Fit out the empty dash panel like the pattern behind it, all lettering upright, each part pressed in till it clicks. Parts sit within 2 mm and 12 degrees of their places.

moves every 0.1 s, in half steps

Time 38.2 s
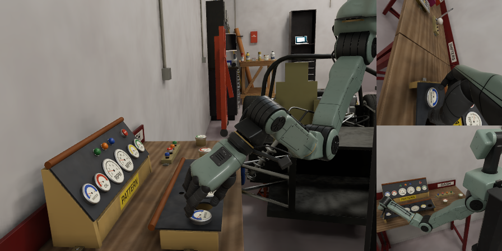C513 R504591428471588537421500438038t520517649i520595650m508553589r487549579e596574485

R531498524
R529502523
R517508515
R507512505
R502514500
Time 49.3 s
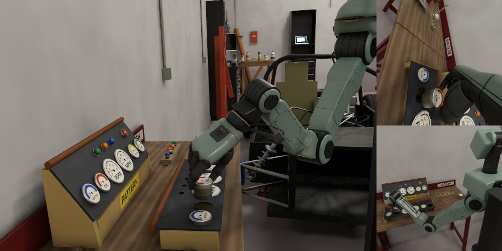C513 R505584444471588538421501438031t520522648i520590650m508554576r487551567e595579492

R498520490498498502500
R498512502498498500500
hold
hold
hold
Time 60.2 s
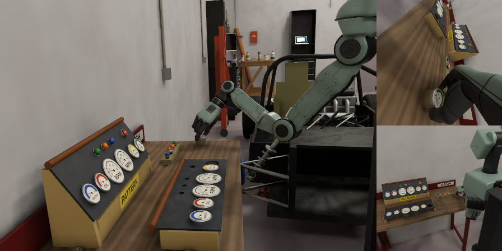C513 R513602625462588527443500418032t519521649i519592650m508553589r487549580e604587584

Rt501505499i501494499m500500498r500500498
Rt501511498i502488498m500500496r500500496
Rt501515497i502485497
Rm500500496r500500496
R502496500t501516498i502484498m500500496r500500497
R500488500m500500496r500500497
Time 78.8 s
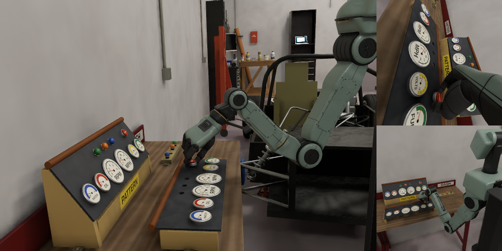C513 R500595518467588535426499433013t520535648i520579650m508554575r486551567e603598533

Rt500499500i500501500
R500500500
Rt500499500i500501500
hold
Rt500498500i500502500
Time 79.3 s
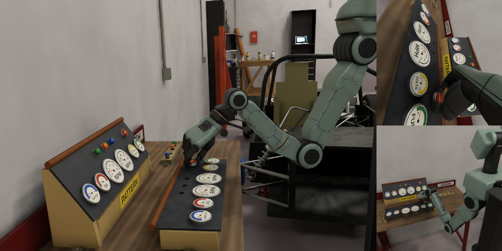C513 R500595518467588535426499433016t519533648i520582650m508554575r486551567e604598533

Rt500497500
hold
Ri500499500
R500498500t501500500
R500490500t500499500i500499500m500499506r500498505
R500482500t500498500i500501500m500497509r501499506
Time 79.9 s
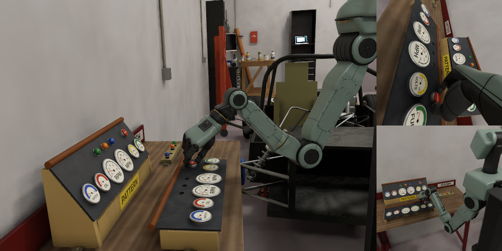C513 R500594518467588535426499433018t520531648i520582650m508554576r486551568e603598533

R502480502m500499510r500500508
R505480503m500498505r500499507
R510484510m500499504r500499506
R517490515m500500503r501498504
R520498516
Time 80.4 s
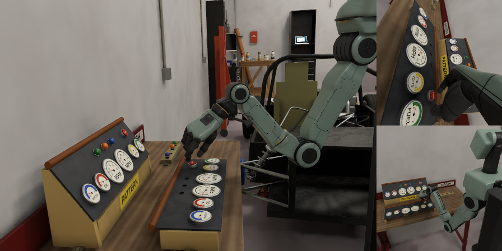C513 R502590520467588535426499433019t519529648i520583650m508551587r486549579e602597533

R520504516
R512508510m499501502
R505510503
R500512502
R500514500
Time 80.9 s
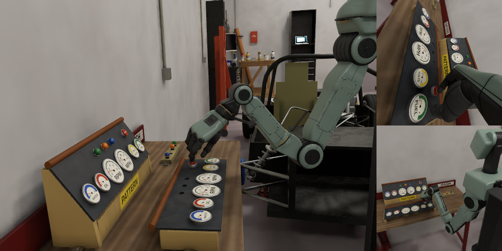C513 R505592522467588535426499433020t519529648i520584650m508552590r487548579e605599535

R500520500
R500528500
R500534502i500501501
R500540502
R498540500
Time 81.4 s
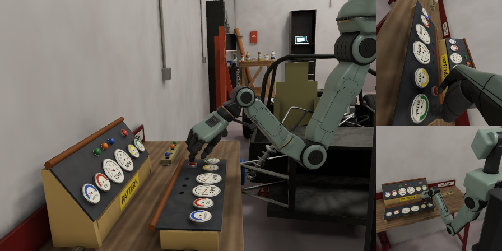C513 R505592522464587534426495433020t519529648i520583650m508552590r487548579e608600535

R498540500
hold
hold
R498518502
R498498502
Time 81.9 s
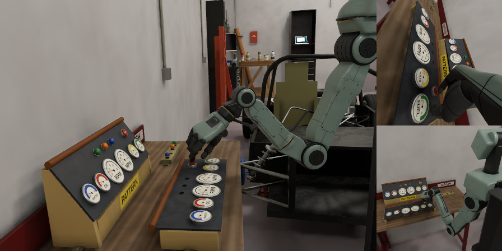C513 R506592523464587534426495433020t519529648i520584650m508552590r487548579e608600535

R494488501504498491500
R493482506t500501500i500498500
R488478523502494498500t500502500i500495499
R478480541500488498500t501506499i501491498m500500498r500500498
R464488562500484500500t500499501i500499500m501500500r499500500
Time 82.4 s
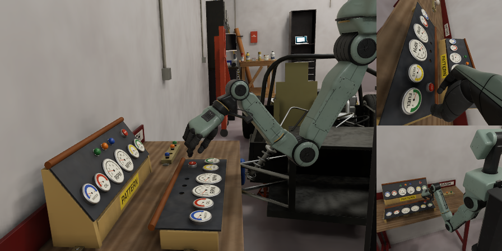C513 R503588526466588534428499430018t520530648i520582650m508552590r487548579e601597537

R452498577502480500500t500499500r500500501
R448504584502476500500m500500501
R448502588500476502500
R447504590500476502500
R447506590500476502500
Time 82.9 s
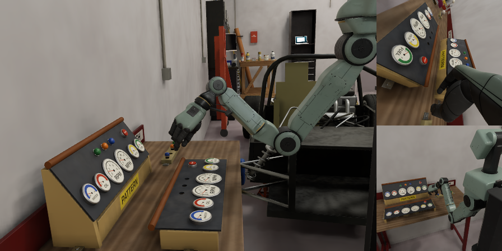C513 R488588550459587526446500416018t520530648i520582650m508552589r487548580e590590551

R448508586500476502500
R453510579500478502500
R462514565500482502500
R473520548502488500500
R485520527502494500500
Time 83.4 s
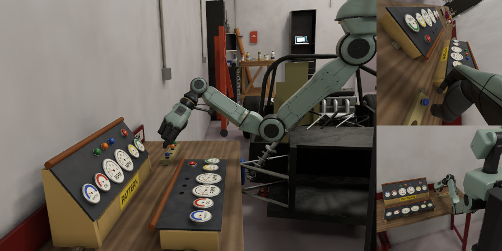C513 R476592569454587518463500407018t520530648i520582650m508552589r487548580e581580564

R494518509
hold
hold
R500500500
hold
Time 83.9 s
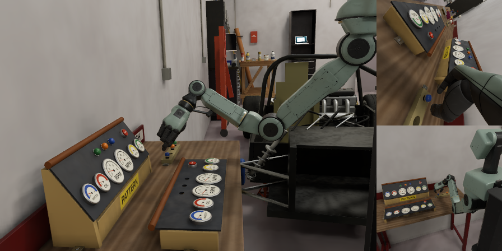C513 R475595571454587518464500407018t520530648i520582650m508552589r487548580e581580564

R500500500500498500500
hold
R500504498
R500512498
R502520498
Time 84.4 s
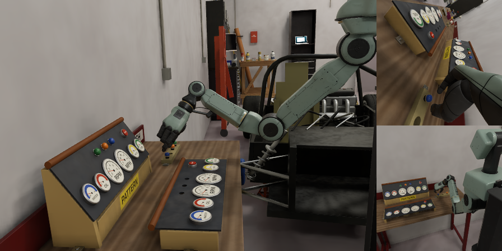C513 R475596570454587518464500407018t520530648i520582650m508552589r487548580e582580564

R502524498
R500524500
R500520500
R500516500t500502501i500496500
R500512500t500506501i501492500
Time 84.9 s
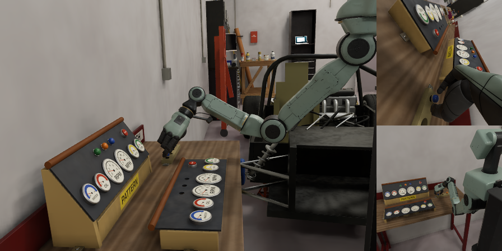C513 R475602570454587518465500407017t520530648i520581650m508552589r487548580e583582564

R500506500t500509500
Rt500506500i501494500
Rt500505500i501495500
Rt500500499i500498500
Rt501506498i501493498m500500499r500500498
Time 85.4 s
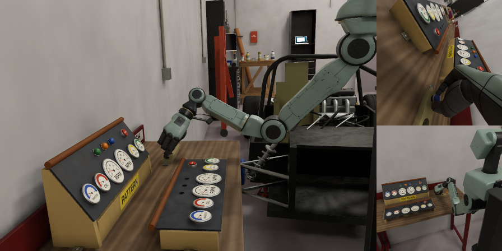C513 R475602570454587518465500407007t520537649i521574651m508552589r487548580e584582564

Rt501513496i502487495m500500496r500500496
R500498500t501516495i502484494
R500492500m500500496r500500496
R500484500t501516495i502485495m500500496r500500497
R500476500m500500496r500500497
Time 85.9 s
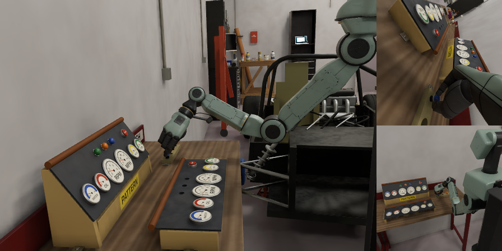C513 R475601570454587518465500407005t520538648i521572650m508553584r487548575e583581564

R500472500m500500496r500500497
R502470500m500500496r500501497
R500472500
R500476500t503516496m500500497r500501497
R500484500m500501497
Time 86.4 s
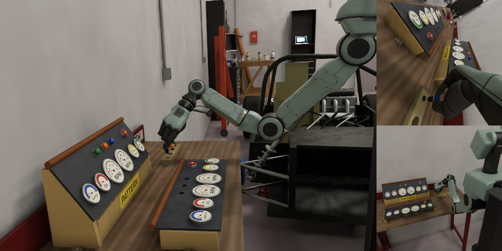C513 R475593570454587518465500407005t519539648i521572650m508553579r487549571e581579565

hold
Rm500501498r499501498
hold
hold
R502492498r500502499
R502482491
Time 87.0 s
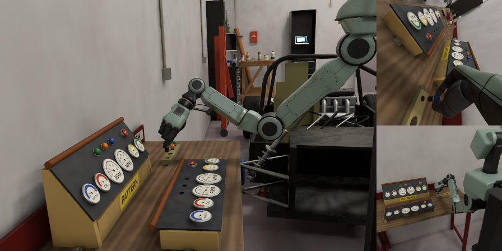C513 R475592570454587518464500407005t520539648i521572650m508554576r486551567e581579565

R505474474
R511472453
R516478429498502500500
R521484412
R525488401500502500500
